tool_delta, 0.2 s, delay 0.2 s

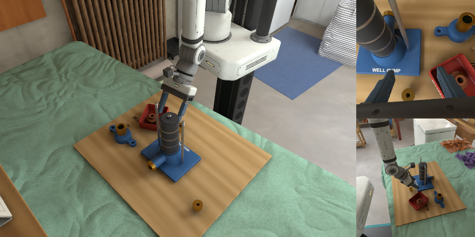R -30 637 652, -34 82 -45, -79 1 61, 69. Camera 1538, 0 71 70, 100 0 0

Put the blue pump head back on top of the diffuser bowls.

R532561521503468493500
